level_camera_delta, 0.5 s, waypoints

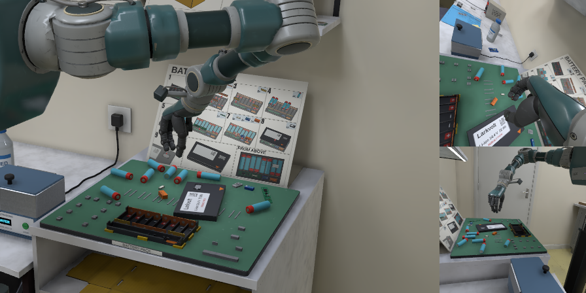R -85 524 1404, -1 100 1, -54 -2 84, 30, tips 15 24 124, 24 69 125, 6 69 125, -10 40 66, -22 39 60. Base. Camera 677, 2 34 94, 100 -4 0

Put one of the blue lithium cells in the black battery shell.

R482501619498436499501t500500500i500500500m500499500r500500500l500500500 B500500500
